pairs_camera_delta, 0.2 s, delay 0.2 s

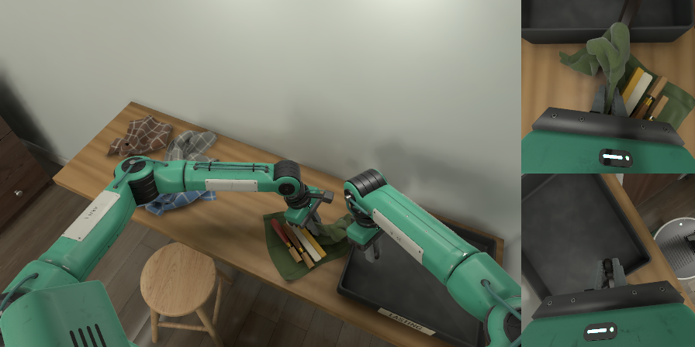R 278 197 877, 26 78 56, -75 53 -40, 18. L 159 155 1008, 45 69 56, -57 71 -41, 13. Base. Camera 927, 0 -60 -80

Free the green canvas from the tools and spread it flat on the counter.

R: position x=+0 y=+0 z=+0 rotation rx=+0.0 ry=+0.1 rz=+0.0 grip=-10 | L: position x=-1 y=+0 z=+1 rotation rx=+0.2 ry=+0.0 rz=+0.0 grip=+17 | base forward=+0 left=+0 turn_left=+0.0
